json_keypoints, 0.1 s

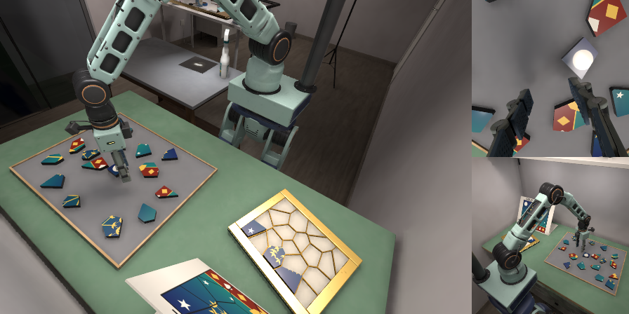R 541 -177 70, -1 0 -100, -50 -87 0, 56. Base. Camera 754 327 628, -62 -33 -71, -56 82 11
{"arm": {"points": [542.1, -176.9, 190.2, 560.2, -143.6, 70.2, 521.9, -209.6, 70.3]}, "base": [0.0, 0.0, 0.000]}

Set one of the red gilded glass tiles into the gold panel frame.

{"arm": {"points": [549.4, -232.5, 187.2, 562.4, -196.9, 67.2, 534.3, -267.8, 67.3]}, "base": [-0.1, 0.2, 0.000]}
